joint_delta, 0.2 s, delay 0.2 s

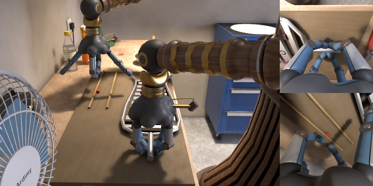R joints 25 66 -93 79 67 -83 -33, 734 -58 90, 0 0 -100, 1 100 0, 23, tips 0 -21 163, 142 0 161, 0 21 163, -146 0 158. L joints 76 66 -118 115 56 -77 4, 508 344 29, 1 -1 -100, -71 71 -1, 15, tips 0 18 176, 11 8 172, -8 -17 175, -18 -7 176. Torso joints 525. Base. Camera 534 932 499, 1 -90 -44, -100 -1 0

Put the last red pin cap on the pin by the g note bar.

R500500500499500500500501t500500500i504500496m500500500r499500500 L499500500498502497500501t500501500i501500500m500499500r499500500 B500500500
